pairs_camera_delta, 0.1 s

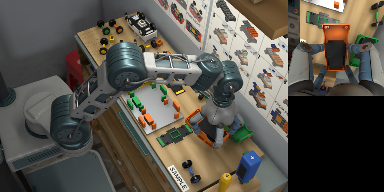R 231 114 1213, 0 63 77, 100 1 -2, 91, tips 0 -54 156, 55 0 157, 0 55 157, -55 0 157. Base. Camera 1135, 0 -63 -78

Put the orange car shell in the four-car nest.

position x=-36 y=-31 z=+16 rotation rx=+0.1 ry=-11.7 rz=-13.7 grip=-15 thumb thumb_x=+0 thumb_y=+28 thumb_z=-7 index index_x=-46 index_y=+0 index_z=-16 middle middle_x=+0 middle_y=-45 middle_z=-15 ring ring_x=+44 ring_y=+0 ring_z=-15 | base forward=+0 left=+0 turn_left=+0.0
